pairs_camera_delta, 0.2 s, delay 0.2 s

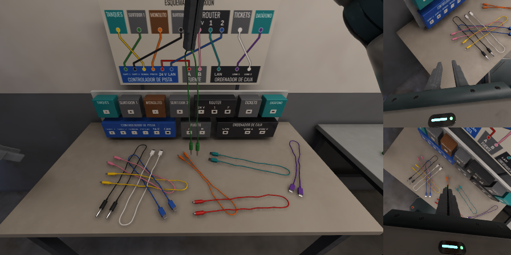R -6 -221 424, -14 65 74, 84 -31 43, 2. L -559 87 506, 32 38 86, 83 33 -46, 30. Base. Head 0 36. Camera 589, 0 -81 -59

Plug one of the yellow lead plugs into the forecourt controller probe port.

R: position x=+0 y=+0 z=+0 grip=-2 | L: position x=+0 y=+0 z=+0 | base forward=+0 left=+0 turn_left=+0.0
